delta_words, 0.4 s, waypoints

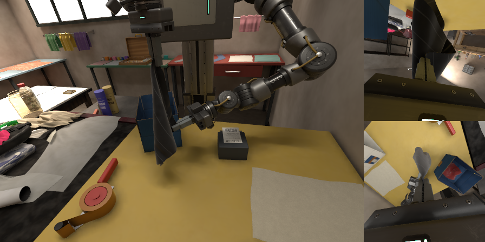R -78 112 486, 0 100 0, -80 0 60, 2. L -53 347 500, -92 24 -31, 32 0 -95, 2. Base. Camera 1366, -4 54 84, 100 8 0

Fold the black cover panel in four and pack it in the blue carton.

R left 3 near 7 cw 5 close 2 L right 41 up 20 near 6 tipaway 0 close 1 B500500501
